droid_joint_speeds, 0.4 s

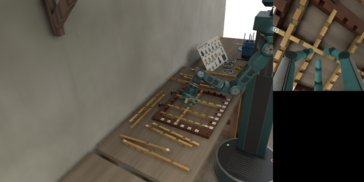R joints 66 22 101 31 -92 119, 316 -423 76, 1 -25 -97, -100 0 -1, 34, tips 0 -26 152, 21 12 152, -21 12 152. Torso joints 693. Base. Camera 1579 169 1072, -65 -55 -52, -58 80 -12

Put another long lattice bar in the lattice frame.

[0.65, 0.04, -0.06, 0.34, -0.35, -0.41, 0.77, 0.000, 0.000, 0.000, 0.000, 0.000, 0.000, 0.000, 0.000, 0.000, 0.000, 0.000, 0.000, 0.000]
